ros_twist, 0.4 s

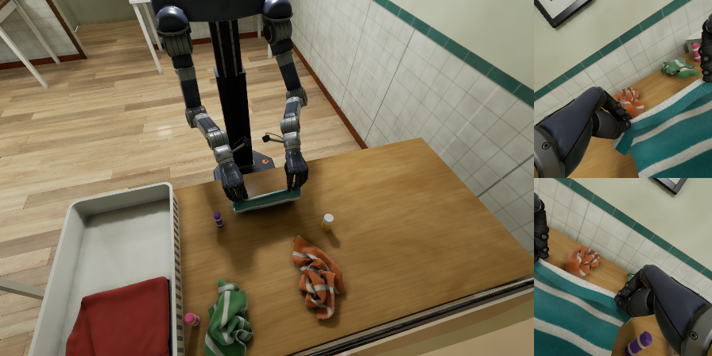R 672 -87 970, 39 17 -90, 92 0 40, 0, tips 13 41 124, 21 44 123, 3 54 126, -12 47 122, -28 49 110. L 673 94 970, 39 -17 -91, -92 0 -39, 0, tips 16 -40 124, 22 -53 127, 4 -53 125, -12 -47 121, -28 -49 109. Base. Camera 1154 -122 1733, -58 15 -80, 26 96 -1

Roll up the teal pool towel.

right_twist: {linear: {x: 0.062, y: -0.001, z: -0.101}, angular: {x: 0.01, y: -0.03, z: 0.00}}
right_gripper: {position: 0.000}
right_thumb: {thumb_x: 0.000, thumb_y: 0.000, thumb_z: 0.000}
right_index: {index_x: 0.000, index_y: 0.000, index_z: 0.000}
right_middle: {middle_x: 0.000, middle_y: 0.000, middle_z: 0.000}
right_ring: {ring_x: 0.000, ring_y: 0.000, ring_z: 0.000}
right_little: {little_x: 0.000, little_y: 0.000, little_z: 0.000}
left_twist: {linear: {x: 0.061, y: -0.002, z: -0.102}, angular: {x: 0.01, y: -0.04, z: 0.00}}
left_gripper: {position: 0.000}
left_thumb: {thumb_x: 0.000, thumb_y: 0.000, thumb_z: 0.000}
left_index: {index_x: 0.000, index_y: 0.000, index_z: 0.000}
left_middle: {middle_x: 0.000, middle_y: 0.000, middle_z: 0.000}
left_ring: {ring_x: 0.000, ring_y: 0.000, ring_z: 0.000}
left_little: {little_x: 0.000, little_y: 0.000, little_z: 0.000}
cmd_vel: {linear: {x: 0.000, y: 0.000}, angular: {z: 0.000}}
